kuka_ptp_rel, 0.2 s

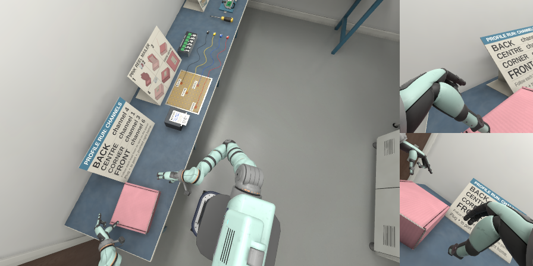R joints 21 40 -34 139 26 -87 88, 431 -120 131, 42 27 -87, 90 2 44, 55, tips 13 5 105, 18 73 105, 3 73 105. L joints 72 62 -83 89 12 -7 117, 625 151 137, 24 -61 -75, -92 9 -37, 59, tips 13 11 103, 13 -85 105, 5 -37 63. Torso joints 282. Base. Camera 209 -79 1175, 12 -32 -94, -94 -33 0

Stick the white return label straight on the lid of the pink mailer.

R: PTP_REL {A1 -5.73, A2 8.95, A3 5.26, A4 1.67, A5 -1.13, A6 8.40, A7 -1.58}
R: GRIP(55.0)
L: PTP_REL {A1 -0.28, A2 -0.15, A3 0.16, A4 -0.17, A5 -0.17, A6 0.06, A7 -0.05}
L: GRIP(59.4)
SET_torso({t1 1.0})
